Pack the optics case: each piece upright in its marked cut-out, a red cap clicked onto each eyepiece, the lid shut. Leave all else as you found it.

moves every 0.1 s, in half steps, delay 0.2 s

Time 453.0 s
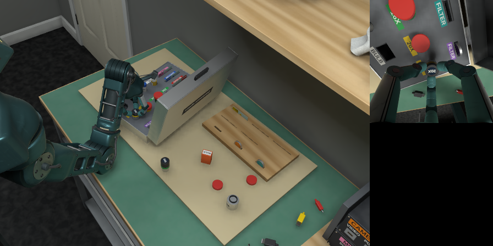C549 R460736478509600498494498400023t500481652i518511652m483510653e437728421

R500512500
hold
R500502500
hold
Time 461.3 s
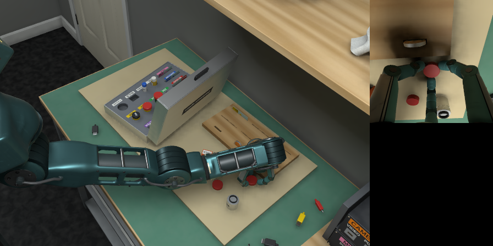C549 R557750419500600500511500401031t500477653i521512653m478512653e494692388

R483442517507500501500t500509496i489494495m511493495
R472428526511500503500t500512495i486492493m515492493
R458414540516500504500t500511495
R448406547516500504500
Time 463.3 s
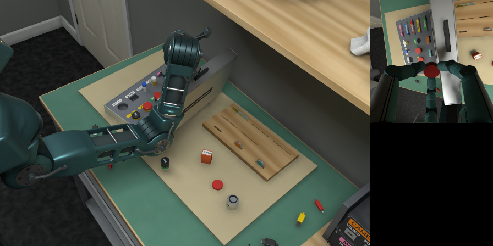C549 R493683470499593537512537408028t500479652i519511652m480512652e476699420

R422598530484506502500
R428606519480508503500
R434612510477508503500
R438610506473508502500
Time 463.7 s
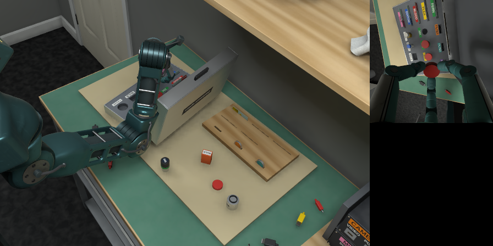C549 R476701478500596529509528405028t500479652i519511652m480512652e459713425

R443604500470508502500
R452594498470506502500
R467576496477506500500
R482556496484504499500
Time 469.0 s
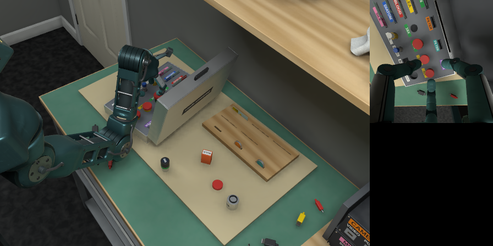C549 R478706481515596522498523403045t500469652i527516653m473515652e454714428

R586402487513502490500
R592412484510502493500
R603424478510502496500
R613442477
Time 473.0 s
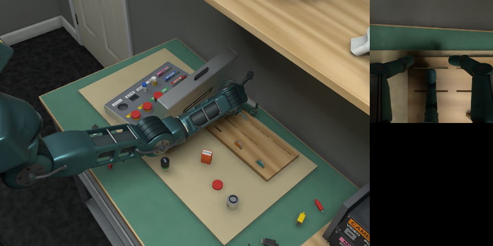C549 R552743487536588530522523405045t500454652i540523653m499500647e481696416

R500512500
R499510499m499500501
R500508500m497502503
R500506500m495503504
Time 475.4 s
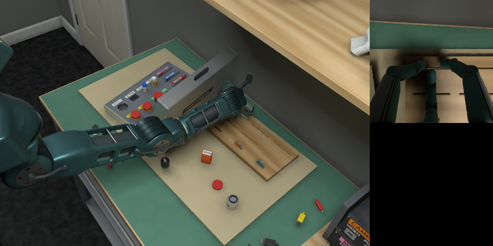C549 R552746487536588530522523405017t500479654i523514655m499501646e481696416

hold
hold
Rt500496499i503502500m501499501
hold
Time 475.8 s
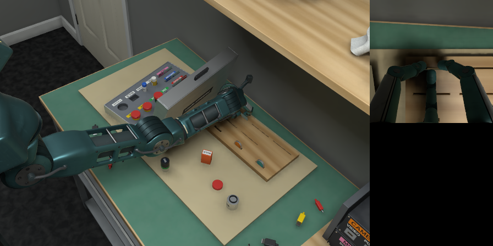C549 R552746487536588530522523405013t500480654i520511655m499501646e481696416

Rt500496499i503502499
Rt500496499i503502500
Rt500496499i503502499
Rt500496499i503502499
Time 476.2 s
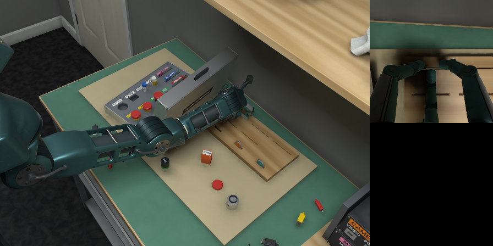C549 R552746487536588530522523405019t500474653i523513654m499501647e481696416

hold
hold
Rt500494502i501501499
Rt500493502
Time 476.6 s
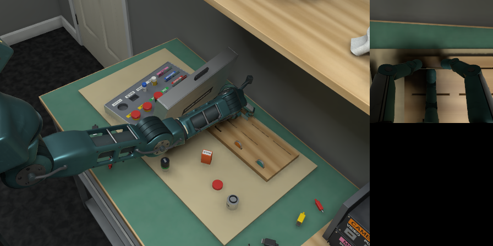C549 R552746487536588530522523405024t500470652i526515653m500500647e481696416

Rt500493502
Rt500499501
Rt500502500
R501500501
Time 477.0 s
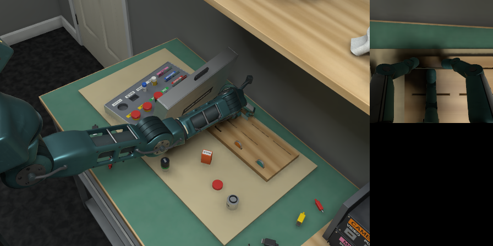C549 R552746487536588530522523405029t500463654i527516652m500500647e481696416

R501502501
R501502501
hold
hold
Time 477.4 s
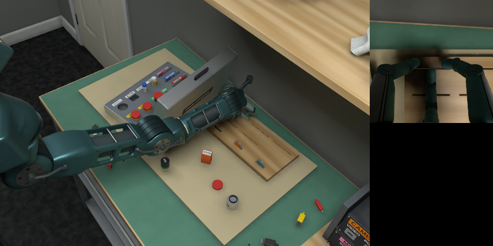C549 R552747487536588530522523405028t500465654i527516652m500500647e481695416

Rt500507500i497498501m498501501
Rt500504501m502499498
Rt500504501m502499498
Rt500505501i497498501m503498498
Rt500506500m503498497
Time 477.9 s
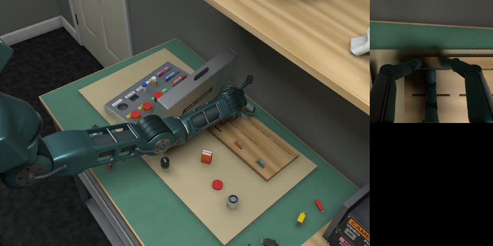C549 R553747487536588530522523405024t500470655i525515653m499501647e481695416

Rt500507500i497498501m504498497
Rt500509498m505497496
Rt500510497i497498500m506497495
Rt500513495i496498499
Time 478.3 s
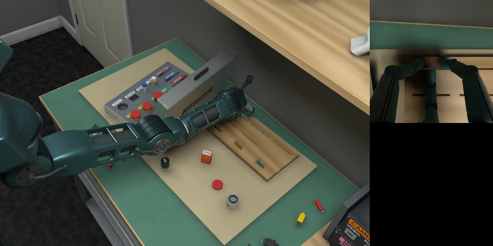C549 R552747487536588530522523405019t500475656i523513655m499500646e481695416

Rt500513495i495497500
Rt500513495m505497497
hold
hold
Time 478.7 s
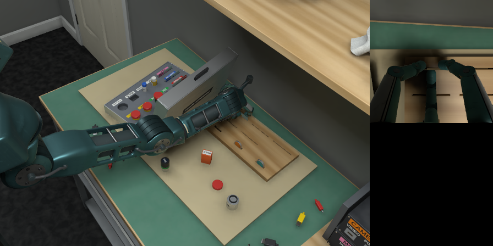C549 R552746487536588530522523405014t500480654i520511655m498501646e481695416

hold
R501500501
hold
R501498499
R501498499
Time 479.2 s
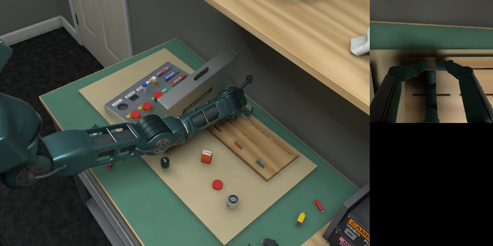C549 R552746487536589530522523405012t500481654i518511655m497502647e481694416

Rt500506498
Rt500508498
Rt500509497
Rt500510496i494496498
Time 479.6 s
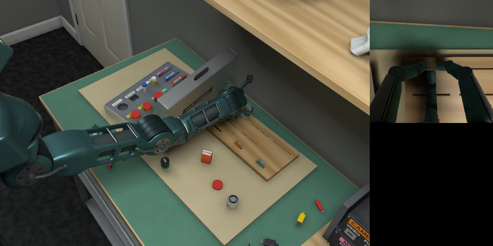C549 R552746487536589530522523405011t500482654i518510655m497502647e481695416

Rt500512495
Rt500513494i493496497
Ri493496497m504498498
Rt500513494i493496497
Ri493496497
Rt500512494i493496497m505497497
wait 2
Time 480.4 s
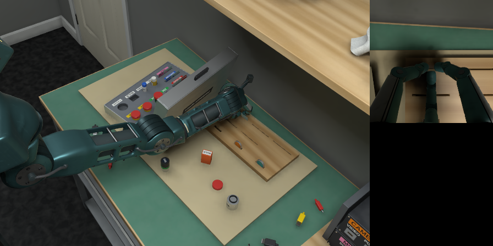C549 R553746487536588530522523405006t500486653i513507654m495503648e481694416

hold
R499500499
R499498499
R497496497
R497494497
R497492497
R497490497
hold
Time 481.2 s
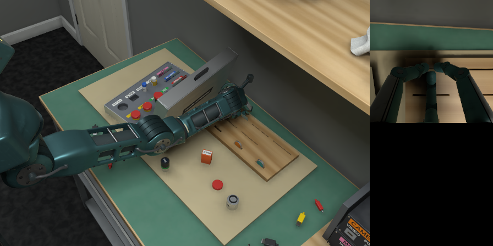C549 R553745487536589530522523405006t500486653i512507654m495503648e481695416

hold
R497492497
R496488496
R494484497
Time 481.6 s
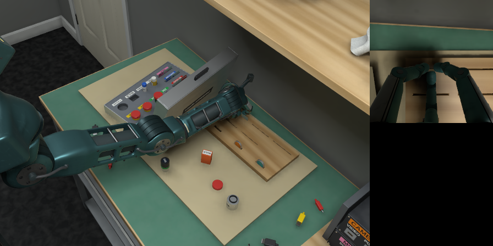C549 R553745487536589530522523405006t500486653i512507654m495503648e481695416

R494482497
R494476497t500499500i498499498
R493474499i498499498
R493478501t500497500i498499498
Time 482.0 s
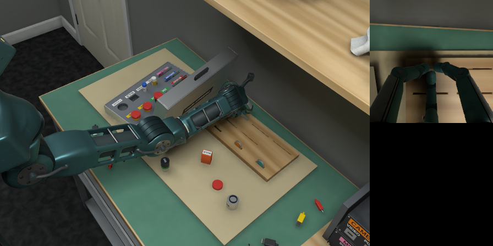C549 R553743487536589530522523405005t500487652i511506653m494503649e481696416

hold
Rt500501499i499499500
Rt500505499i500500501
hold
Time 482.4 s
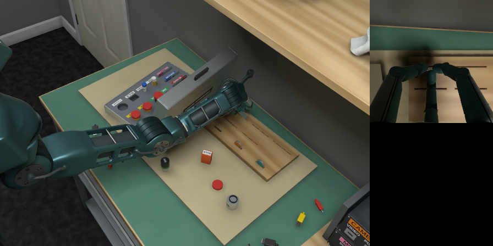C549 R552740487536588530522523405005t500483653i510506652m497502648e481696416

Rt500503499
Rt500505498
R501498499t500507497
R501498501500504500500t500509496
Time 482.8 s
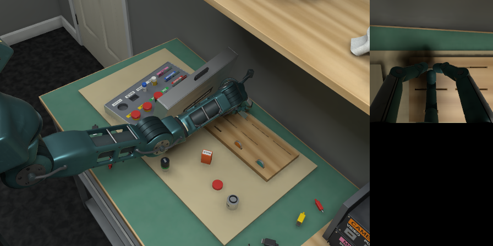C549 R552740487536588530522523405005t500484653i511506653m497502648e481696416

R501498501500508500500t500510495
R499498501500512500500t500511495
R499500501500516500500
R500502503501516499500
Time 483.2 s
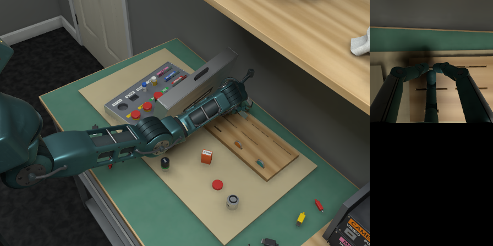C549 R552739487537589529518523404004t500486652i511506653m496503648e480697416

R501500504501516499500
R500498503500512500500
R499500501500506500500
hold
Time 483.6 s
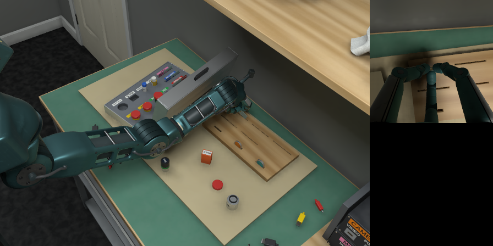C549 R552739487540588525507524403003t500488652i510506653m495503649e478700417

hold
hold
Rt500496501i503502499
Rt500493502i503502500
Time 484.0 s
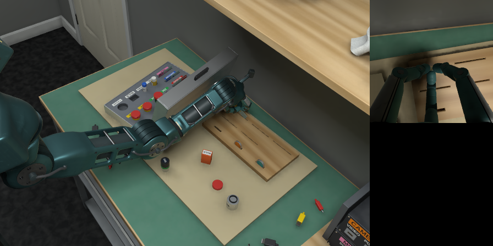C549 R552739487540588524506524403003t500488652i510506653m495503649e477700417

Rt500493502i507504503
Ri507504503
Rt500501500i507504503
Rt500507498i507504502m503498498
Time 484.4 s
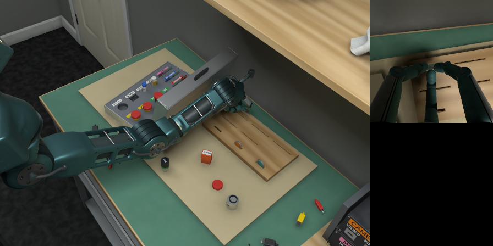C549 R552739487540588524506524403009t500481654i515509654m498501647e477700417

Rt500509497i507504502
Rt500510496i507504502m503498498
Rt500504499i508504502
Rt500501500i507504501
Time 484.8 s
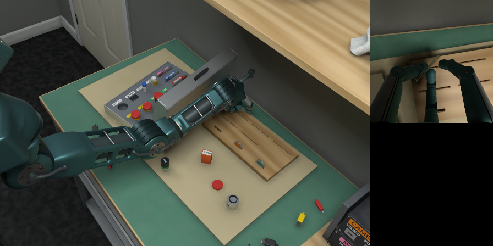C549 R552739487540588524506524403011t500487652i524514657m501500645e477700417

Rt500499500i505503500
Ri505503500
R501498499500498500500i505503500
R503494491500490500500i505503500
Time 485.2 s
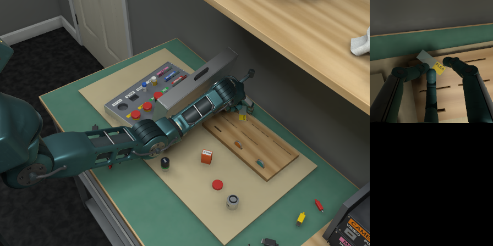C549 R552739487540588524506524403017t500486653i531518658m501500645e477700417

R506488486501484501500i505503500
R508484489509490503500i505503500
R508484497520502506500i505503500
R511484508533514510500i505503500
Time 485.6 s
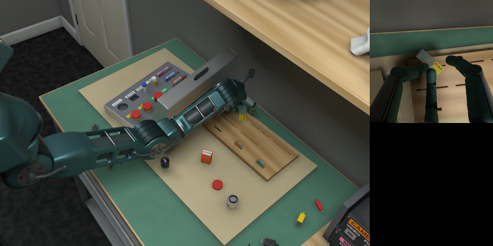C549 R553738486538588528513525404022t500486653i537521658m501499645e479699415

R514482517541522515500i505503499
R516478527548528519500i505503499
R514478531550532521500i505503499
R513480532547530521500i506503499
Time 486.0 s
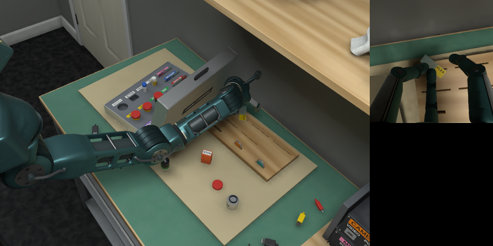C549 R555734488535583544500547412027t500486653i543525658m501499645e480702412

R512480531543524519500i506503499
R510484527534520517500i506503499
R507488521524516513500i506503499
R503492514513508507500i506503499
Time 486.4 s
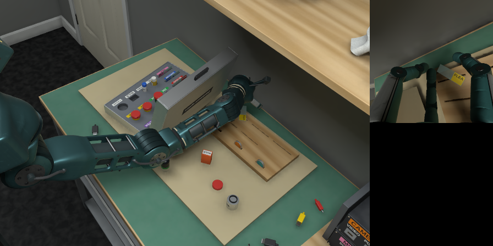C549 R558729495534571562476570433032t500485653i549529656m501499645e478704412

Ri505503499
Ri505503498
Ri505503498
Ri505503498
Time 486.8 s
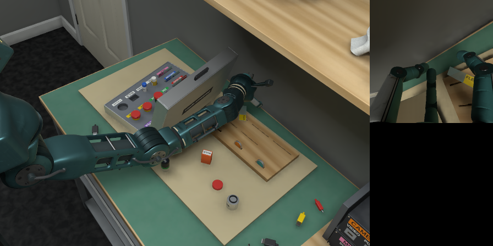C549 R559728498534567566469574441037t500485653i556532655m501499645e478703413

Ri505503498
Rt500502500i501501500m501500500
Rt500515499i490494505m496502506
Rt500533493i471483509m490506512
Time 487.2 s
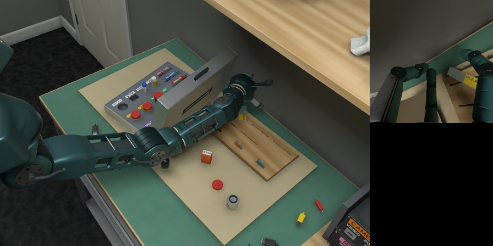C549 R559728498534567566469574440041t500486653i562536653m501499645e478703413

Rt500541486i461478508m486508514
Rt500540482i465480504m487507511
Rt500531483m490506506
Rt500512491i490494499m499501501
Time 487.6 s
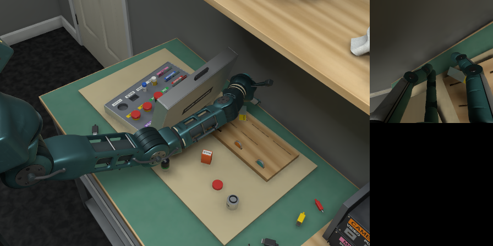C549 R559728498534567566469574440027t500512650i533519663m487508660e478703413

Rt500504497i495497499m502499499
Rt500495504i492495492m506496492
Rt500482511i494497475m507496476
Rt500476512i501501458m500500458
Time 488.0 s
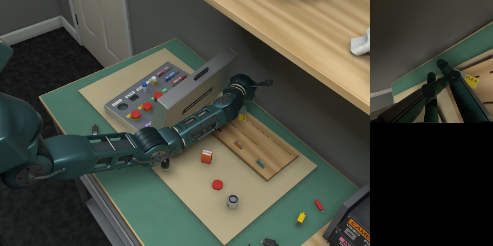C549 R559728498534567566469574440029t500532638i517510662m485509661e478703413

Rt500476509i507504464m492505460
Rt500478510m492505473
Rt500481510i501501486m499501488
Rt500493503i502501494m498501496
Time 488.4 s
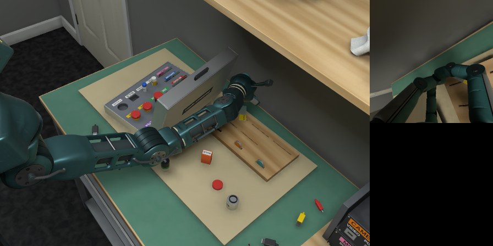C549 R559728498534567566469574440014t500512647i515509622m485508621e478703413

hold
R500504500
R500518500e500514500
R500536500e500534500
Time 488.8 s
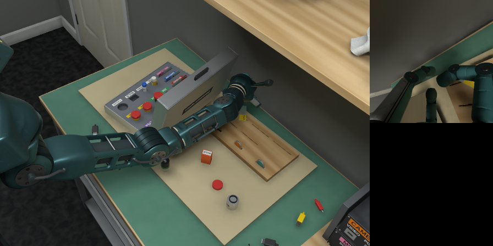C549 R559728498534567566469574440009t500500652i517510613m483510613e478703413

R500550500e500548500
R500552500e500548500
R500548500e500544500
R500538500e500542500
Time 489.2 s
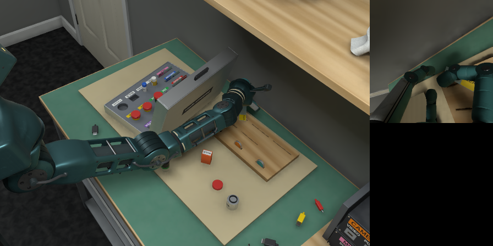C549 R558736498534567566469574440009t500500653i517510613m483510612e478712413

R500520500e500528500
hold
hold
hold
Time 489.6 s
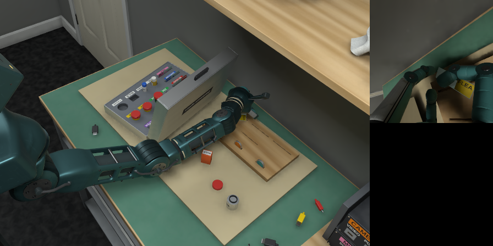C549 R559742498534567566469574440009t500500653i517510613m483510612e478717413

hold
R501504507499504501500
R502508516499508501500
R502508518
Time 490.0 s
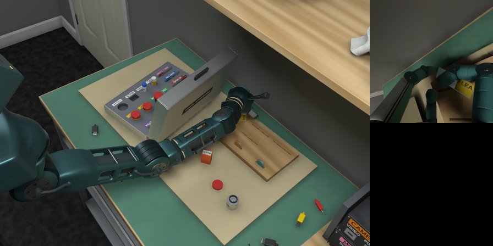C549 R559742498534567566469574440009t500500653i517510613m483510612e478717413

R503510514497506500500
R503512508
R501516504
R501518501
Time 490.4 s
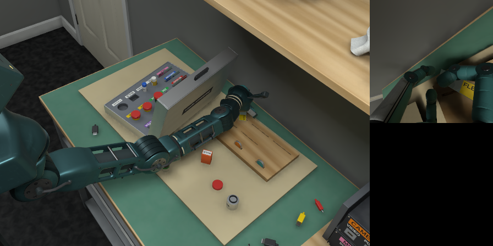C549 R559744501537568563466573441009t500500653i517510613m483510612e478714416

R500514500
hold
hold
hold
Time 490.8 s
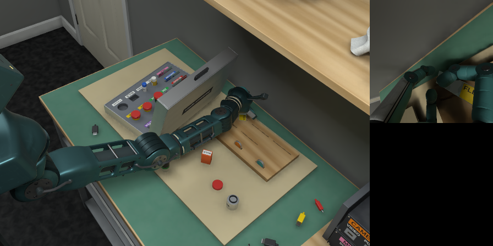C549 R559747501537568563466573441009t500500653i517510613m483510612e478713416

R499502496
R499502493
R497500489499500501500
R497498489
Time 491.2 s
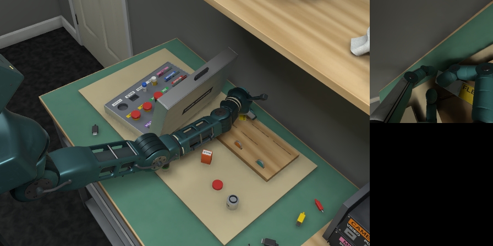C549 R559748500537568563466573441009t500500653i517510613m483510612e478715416

R496498487499500501500
R496500487496500501500
R497500489
R497500489497500503500
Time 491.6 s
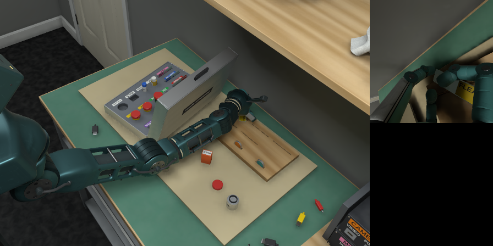C549 R558747498536570562465572440009t500500653i517510613m483510612e477718414

R497500489
R499498490499500501500
hold
hold
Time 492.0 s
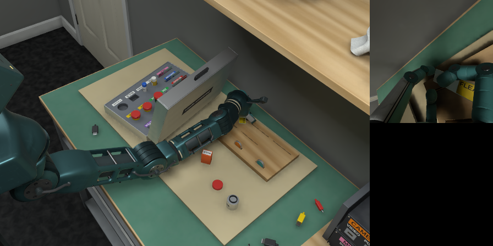C549 R558747496535571561464570439009t500500653i517510613m483510612e476720413

hold
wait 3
R499498501
hold
hold
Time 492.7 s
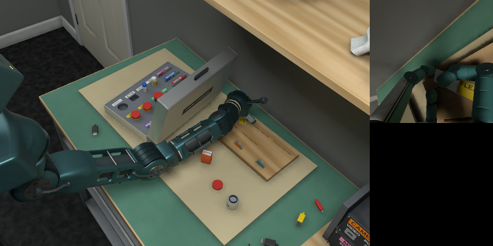C549 R558747496535571561464570438009t500500653i517510613m483510612e476720413

hold
R501500496
R500498492497500500500
R500496489496500501500
R499496490
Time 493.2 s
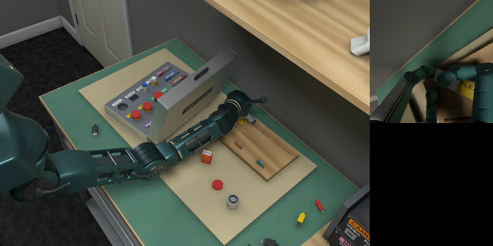C549 R558747495535572560464570438009t500500653i517510613m483510612e476720413

R499498490497500503500
R499498490
R500498492496500501500
R500498492
